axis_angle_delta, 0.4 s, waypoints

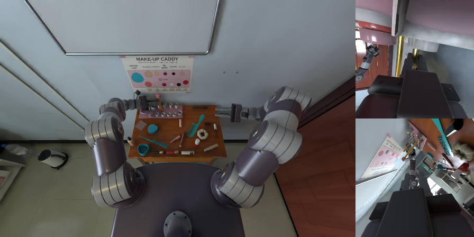R 451 -229 932, 25 94 -24, -64 -3 -77, 23. L 602 140 840, 34 -91 -25, 94 35 0, 16. Base. Head 0 57. Camera 14 0 1543, 54 0 -84, 0 -100 0

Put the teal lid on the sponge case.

right position: 0.0 0.0 0.0; rotation: 0.95 -0.25 0.17 0.1
left position: 0.0 -0.1 -0.5; rotation: 0.10 -0.99 -0.04 0.3; gripper: 3.1
head: 0.1 -0.1
